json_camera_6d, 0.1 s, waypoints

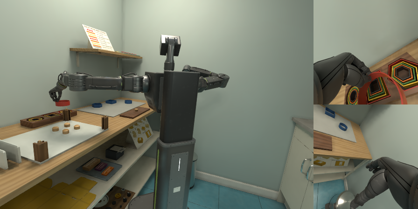R 189 -137 1511, -6 97 21, -40 -22 89, 81, tips 13 -10 103, 18 89 104, 3 90 105, -11 90 102, -24 88 86. L -707 -27 1179, -10 97 24, 98 13 -15, 0, tips 13 -35 103, 19 -42 105, 5 -42 105, -8 -35 47, -18 -35 43. Base. Camera 406, 6 -97 -22
{"right": {"position": [0.189, -0.137, 1.511], "rotation": [-0.916, 0.029, -0.399, -0.396, -0.220, 0.892], "gripper": 0.081, "thumb": [0.013, -0.010, 0.103], "index": [0.018, 0.089, 0.104], "middle": [0.003, 0.090, 0.105], "ring": [-0.011, 0.090, 0.102], "little": [-0.024, 0.088, 0.086]}, "left": {"position": [-0.707, -0.027, 1.179], "rotation": [0.175, -0.216, 0.961, 0.980, 0.134, -0.148], "gripper": 0.000, "thumb": [0.013, -0.035, 0.103], "index": [0.019, -0.042, 0.105], "middle": [0.005, -0.042, 0.105], "ring": [-0.008, -0.035, 0.047], "little": [-0.018, -0.035, 0.043]}, "base": [0.000, 0.000, 0.000]}

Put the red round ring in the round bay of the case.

{"right": {"position": [0.190, -0.137, 1.510], "rotation": [-0.916, 0.029, -0.399, -0.396, -0.221, 0.891], "gripper": 0.081, "thumb": [0.013, -0.010, 0.103], "index": [0.018, 0.089, 0.104], "middle": [0.003, 0.090, 0.105], "ring": [-0.011, 0.090, 0.102], "little": [-0.024, 0.088, 0.086]}, "left": {"position": [-0.741, -0.019, 1.137], "rotation": [0.122, -0.221, 0.967, 0.987, 0.131, -0.095], "gripper": 0.000, "thumb": [0.018, -0.065, 0.086], "index": [0.015, -0.025, 0.096], "middle": [0.004, -0.027, 0.095], "ring": [-0.009, -0.034, 0.048], "little": [-0.018, -0.035, 0.043]}, "base": [0.000, 0.000, 0.000]}
